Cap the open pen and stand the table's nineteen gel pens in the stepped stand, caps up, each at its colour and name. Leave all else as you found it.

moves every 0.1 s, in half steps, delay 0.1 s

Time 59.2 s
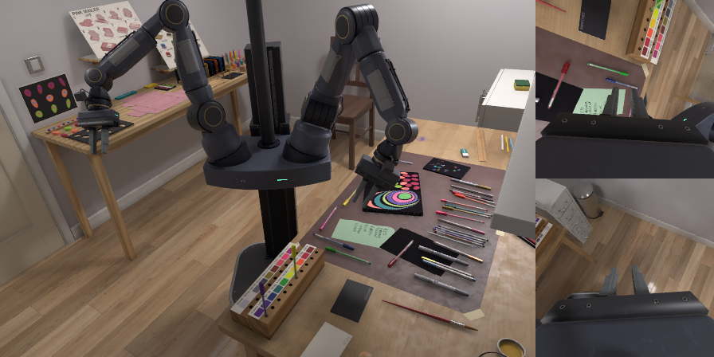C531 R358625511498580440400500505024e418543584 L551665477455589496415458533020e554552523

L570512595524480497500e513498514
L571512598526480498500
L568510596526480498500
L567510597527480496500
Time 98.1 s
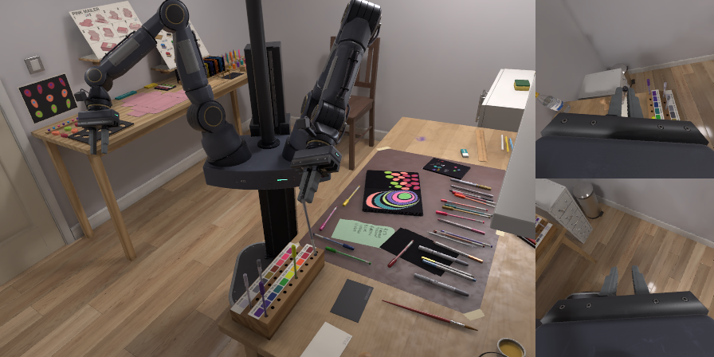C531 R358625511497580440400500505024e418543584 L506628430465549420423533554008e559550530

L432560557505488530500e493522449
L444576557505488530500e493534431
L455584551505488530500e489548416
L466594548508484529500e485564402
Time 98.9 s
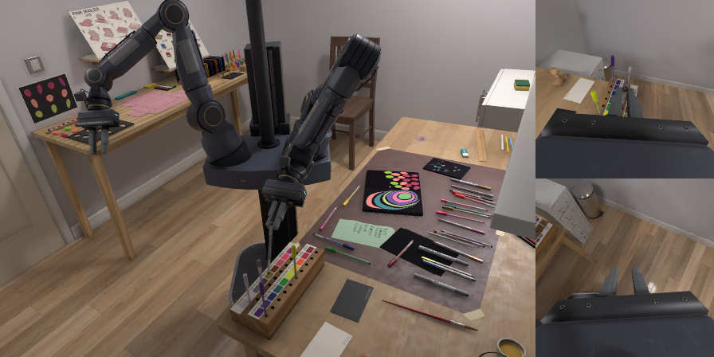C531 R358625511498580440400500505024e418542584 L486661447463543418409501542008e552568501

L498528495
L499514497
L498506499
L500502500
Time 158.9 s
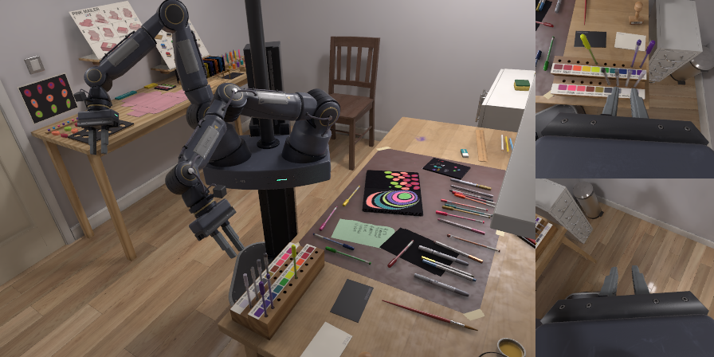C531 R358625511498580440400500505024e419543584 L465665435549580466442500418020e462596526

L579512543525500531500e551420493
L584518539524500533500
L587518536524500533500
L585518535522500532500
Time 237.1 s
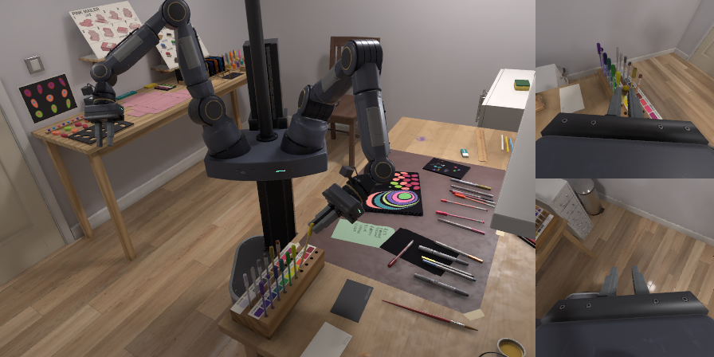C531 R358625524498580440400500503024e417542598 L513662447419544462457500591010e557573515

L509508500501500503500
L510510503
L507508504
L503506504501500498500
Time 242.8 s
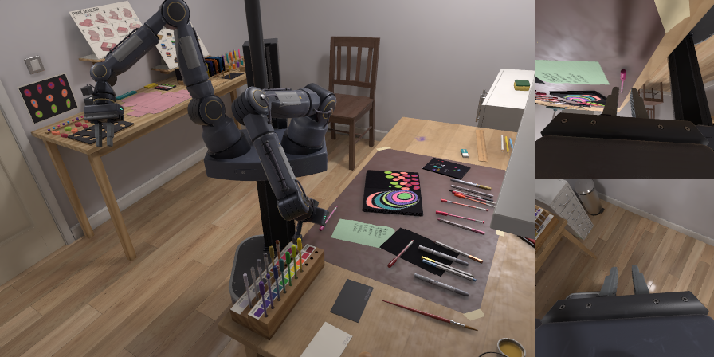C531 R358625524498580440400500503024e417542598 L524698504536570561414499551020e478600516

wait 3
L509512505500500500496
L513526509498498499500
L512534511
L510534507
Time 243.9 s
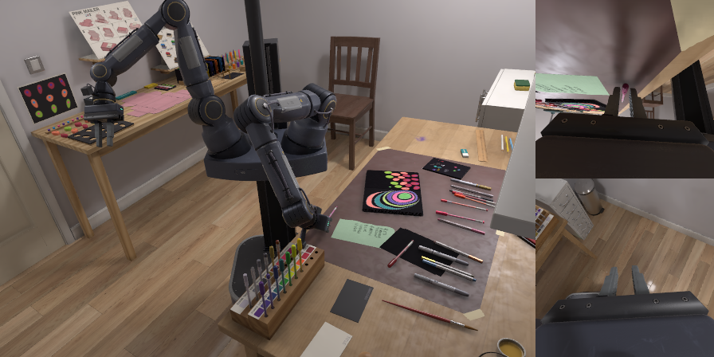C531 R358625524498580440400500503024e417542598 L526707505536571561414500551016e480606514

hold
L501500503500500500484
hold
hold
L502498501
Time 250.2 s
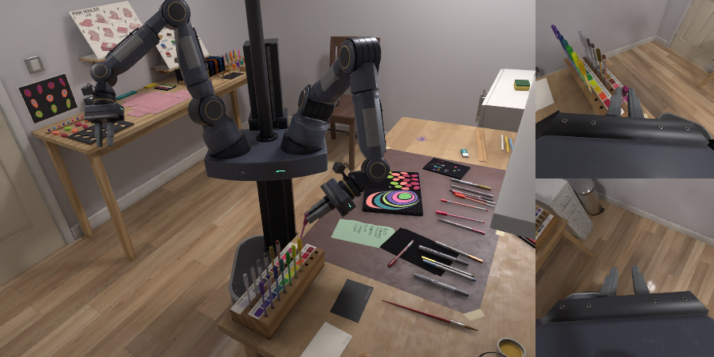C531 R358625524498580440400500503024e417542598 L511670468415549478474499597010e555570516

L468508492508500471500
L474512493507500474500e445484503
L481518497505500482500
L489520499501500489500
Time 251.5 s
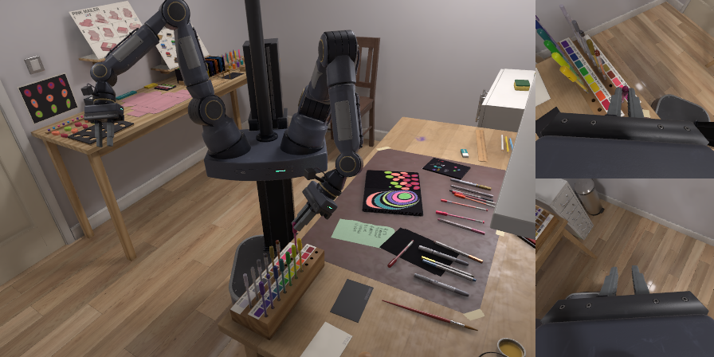C531 R358625524498580440400500503024e417542598 L502675466432571482474500597014e541566517

hold
L500498500
L504496502
L520484508500502496500
L540472514499504488500
L557468520499506477500
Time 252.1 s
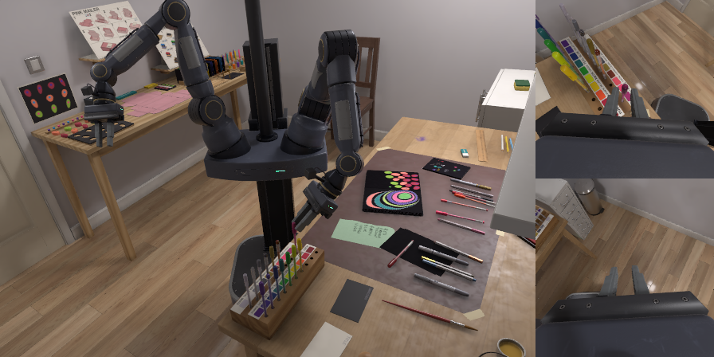C531 R358625524498580440400500503024e417542598 L504674466433572482475500597020e541565518

L566472525497508467500
L569482527496510464500
L571490528497510462500e476470537
L573500529497510462500e473476531
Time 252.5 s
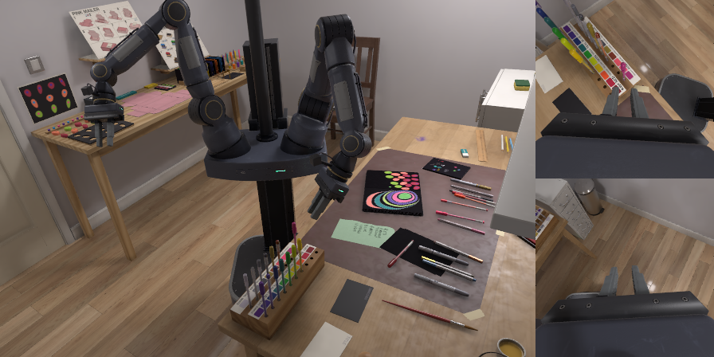C531 R358625524498580440400500503024e417542598 L517668471448584484481507598020e540557527

L574504531495510461500e475480527
L576508535497510462500
L576508535497510462500
L576508535497510462500
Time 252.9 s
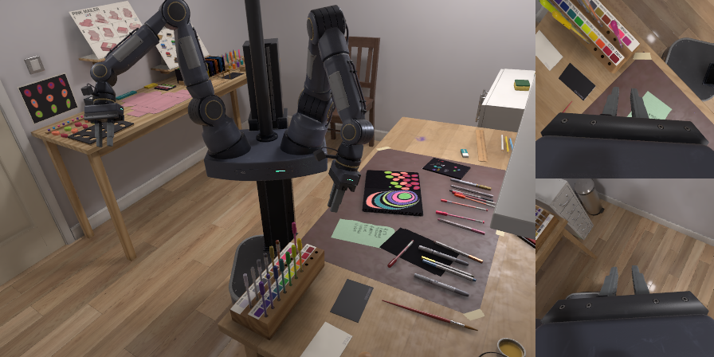C531 R358625524498580440400500503024e417542598 L532669477471595485490513599020e535552533

L576508535497512462500
L582510538498512461500e467496508
L582510538500512462500
L587512541500512462500
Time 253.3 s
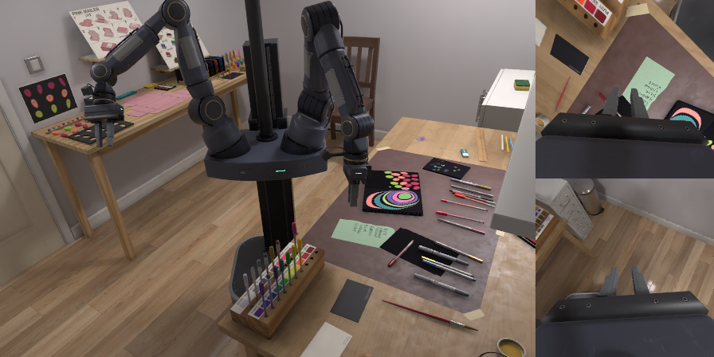C531 R358625524498580440400500503024e417542598 L548671484496599484502516599020e531551536

L589512541499512463500
L593512546499512463500
L596510550499514463500
L601512552499514463500
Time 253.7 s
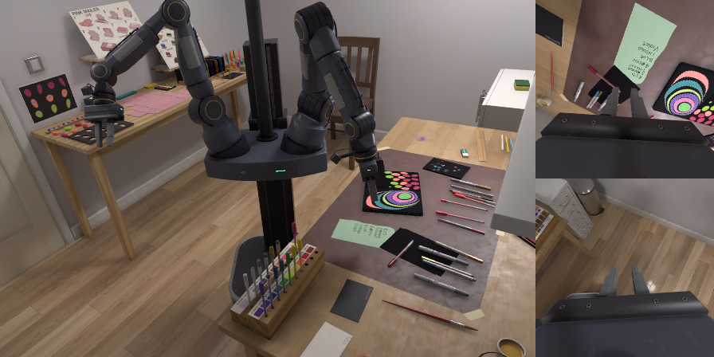C531 R358625524498580440400500503024e417542598 L564673491518597483514515598020e527551535

L604514556500514466500
L601516557499514470500
L599518556499516472500
L598522555499516475500e582528472
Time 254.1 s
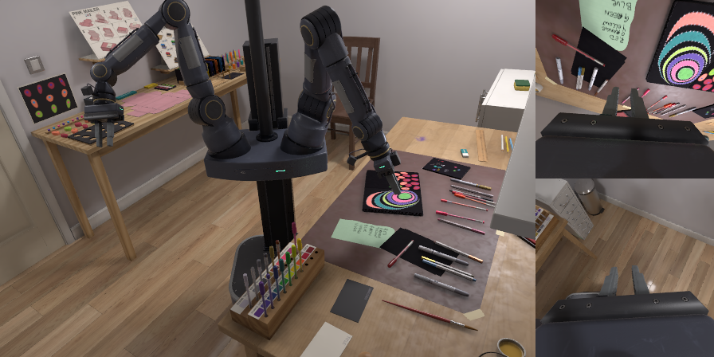C531 R358625524499580440400500503024e417542598 L588676504542588478529510595020e533554530

L599528558499514477500e597536474
L595532556498514479500e601546474
L594536553498514481500e602558472
L591542550498514483500e601570474
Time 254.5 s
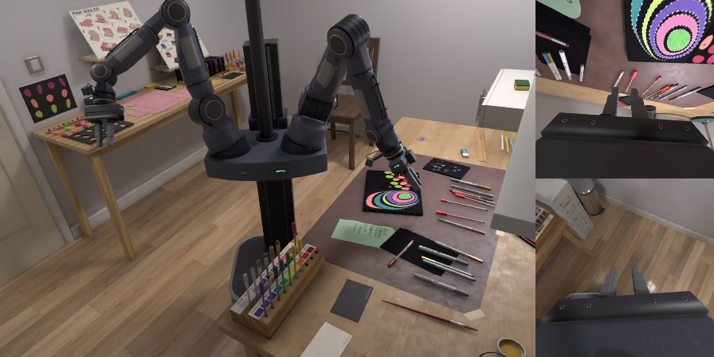C531 R358625524499580440400500503024e417543598 L608682515553580472541504591020e552562525

L587546549497514485500
L581550548497514487500
L571546541497512489500
L554536530497508492500
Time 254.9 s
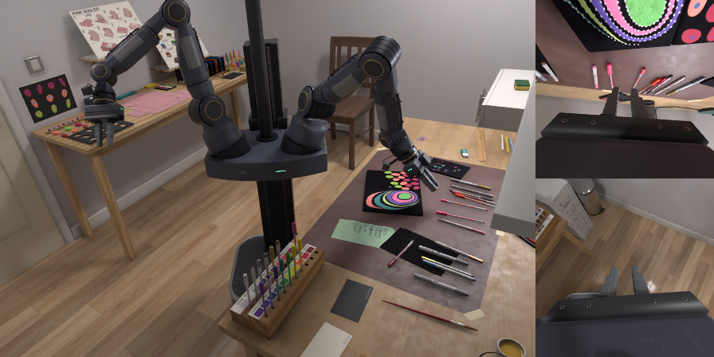C531 R358625524498580440400500503024e417543598 L627692525558573465550501586020e573578520

L540526523498504495500
L520512513
hold
hold
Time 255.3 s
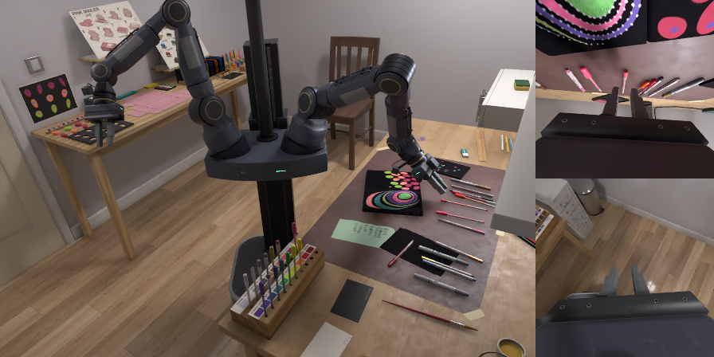C531 R358625524498580440400500503024e417543598 L636698530560571462554500584020e582588520

hold
hold
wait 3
L505512496500500500494
L511524492
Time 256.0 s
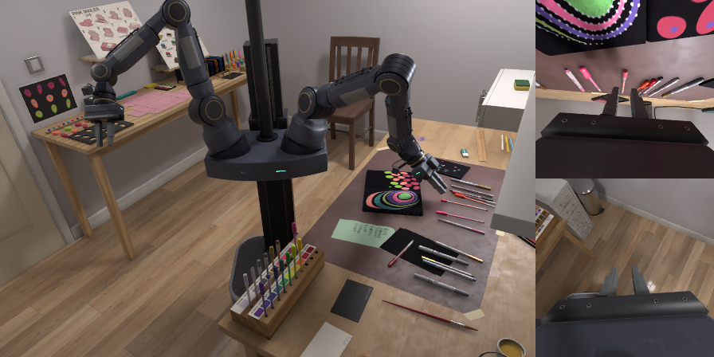C531 R358625524498580440400500503024e417543598 L636698530560571462554500584020e582588520

L511534492
L509534496
L504528497
L502518501
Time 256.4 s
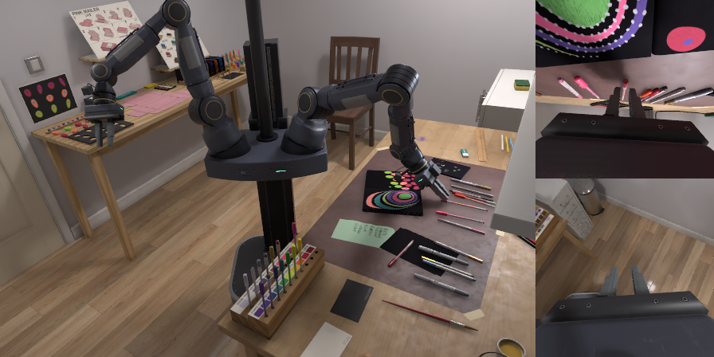C531 R358625524498580440400500503024e417543598 L638705528560571462554500584014e584595517

L499510502
hold
hold
L499498502500500500486
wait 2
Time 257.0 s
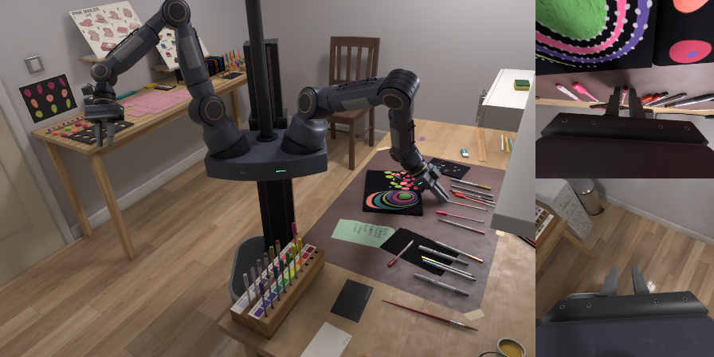C531 R358625524498580440400500503024e417543598 L638707528560571462554500584014e584598516

hold
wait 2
L500498500
L500490500
L500478500
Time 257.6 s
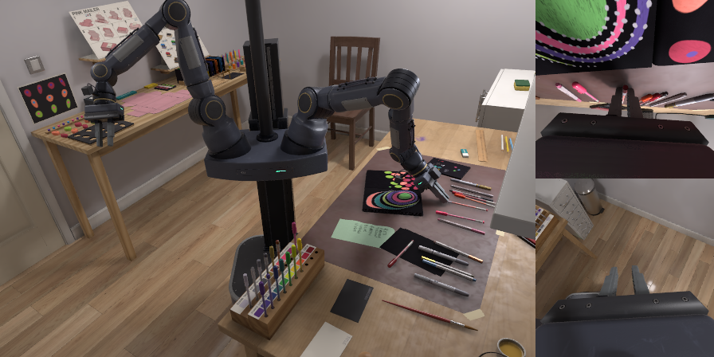C531 R358625524498580440400500503024e417543598 L638707528560571462554500584008e584598516

L499460502e494456517
L499452502
L499466502
L499486502
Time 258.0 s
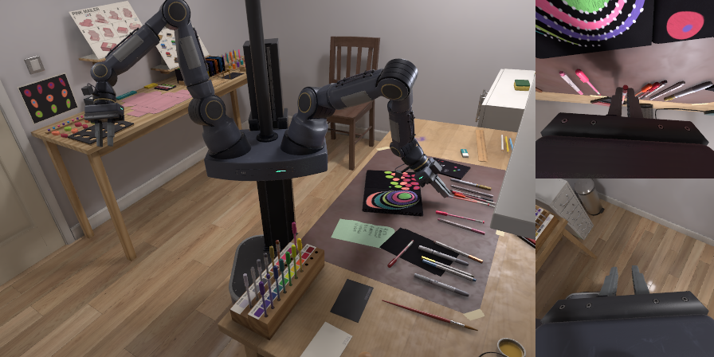C531 R358625524498580440400500503024e417543598 L638700528560571462553500585008e583590519

hold
hold
L489472494505498507500
L476442485511494517500
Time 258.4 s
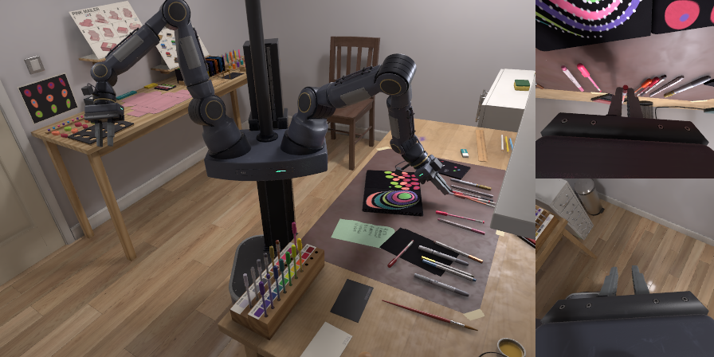C531 R358625524498580440400500503024e417543598 L638699528560571462554500584008e582588520

L464416479517492524500
L458410481519490528500
L456406482520488531500
L460406482519486528500e484406663
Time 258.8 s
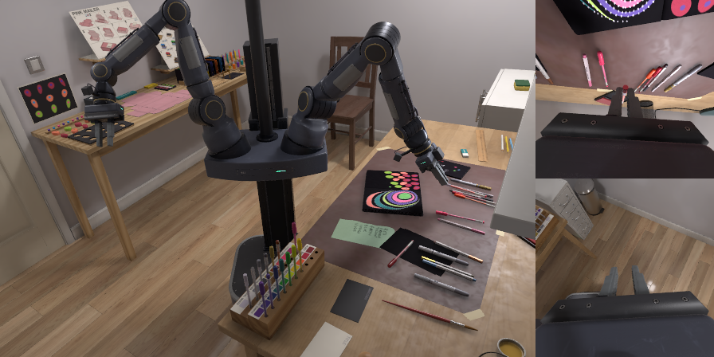C531 R358625524498580440400500503024e417543598 L631684524550583473549499587008e571564533

L464402482520486526500e490440641
L456400477518486530500
L445398472517486532500
L438406468517484532500
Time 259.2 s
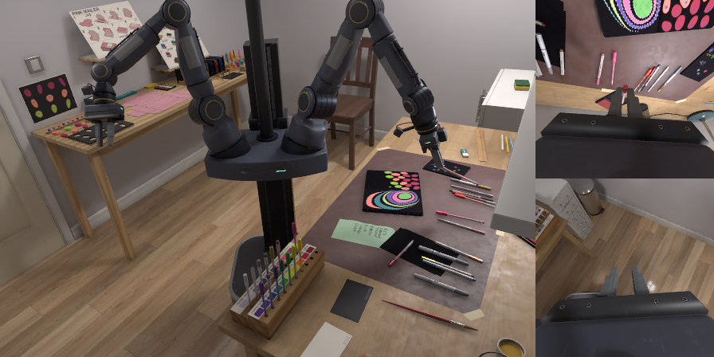C531 R358625524498580440400500503024e417543598 L623664520534594490540495591008e567549562

L430412462517482532500
L425418459515482532500
L417426455513482531500
L409434450513480531500
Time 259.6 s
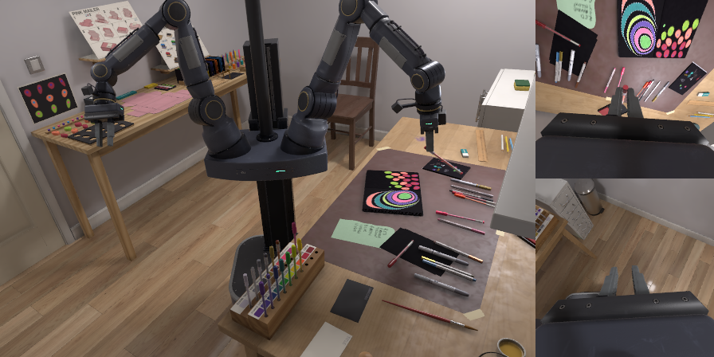C531 R358625524498580440400500503024e417543598 L609645513513599504531492595008e564547566

L402448445513480531500
L399458443510480532500
L393470440506478532500
L393478440504478531500
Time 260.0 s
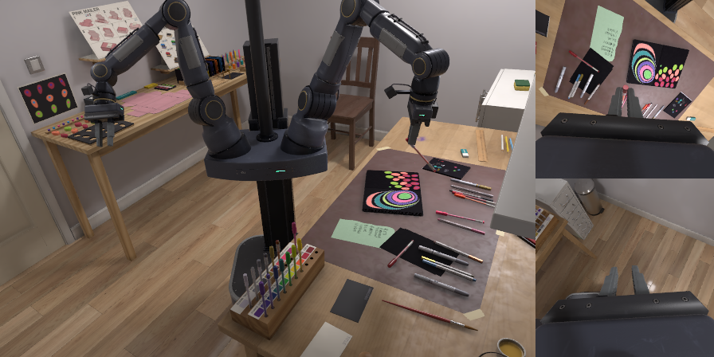C531 R358625524498580440400500503024e417543598 L589633501490599512519490598008e564548561

L393484440501480532500
L393486440501480532500
L389488440499480533500
L389488440497480532500
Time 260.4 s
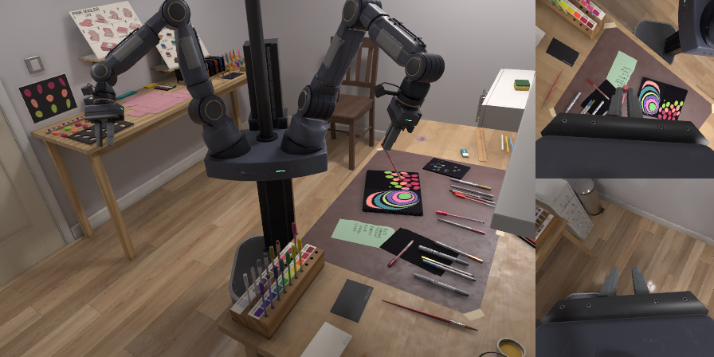C531 R358625524498580440400500503024e417543598 L567629489466593511506490599008e564550553

L392486440494480533500
L393486440494480533500
L393492440492482532500
L392498440492482534500
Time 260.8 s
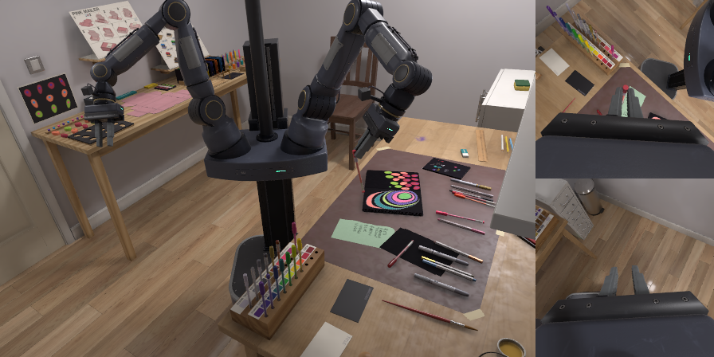C531 R358625524498580440400500503024e417543598 L544627476445583503494493600008e564552547

L400516446490484533500
L402536450487484534500
L417560460487484534500
L431580469487484534500
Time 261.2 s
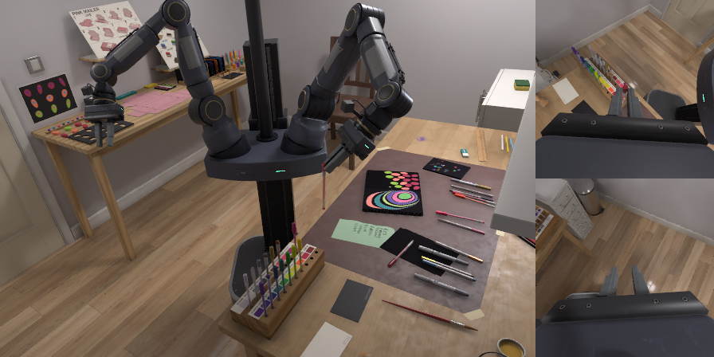C531 R358625524498580440400500503024e417543598 L525629465429570492485496599008e564556540

L447594480488488532500e524554440
L457602487489490530500
L465602493491492522500
L471596496
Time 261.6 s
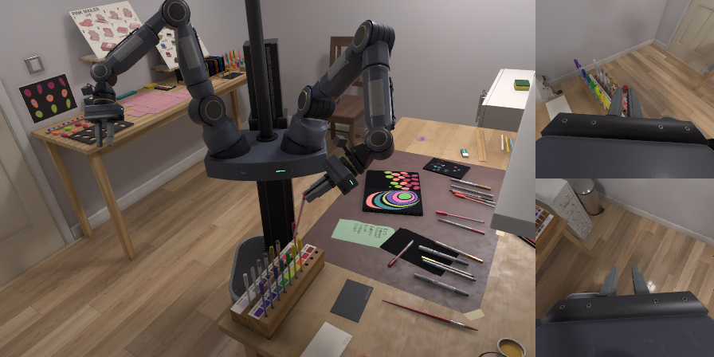C531 R358625524498580440400500503024e417542598 L509648458414547479476499597008e569567527

L477574497
L485548499
L491530500
L496516500
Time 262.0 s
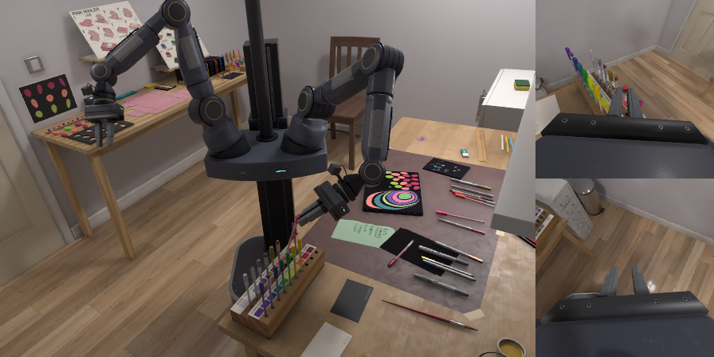C531 R358625524498580440400500503024e417542598 L504664457413543476474500597008e572579518

hold
L499502502
L501500503
hold
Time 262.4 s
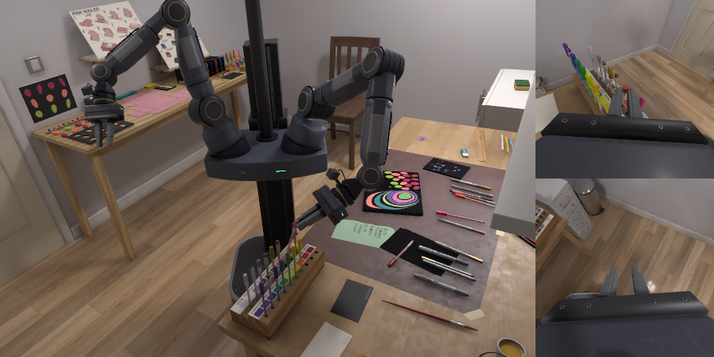C531 R358625524498580440400500503024e417542598 L503666457413543476474500596008e572581517

hold
hold
L504504500
L509508500
L512510504
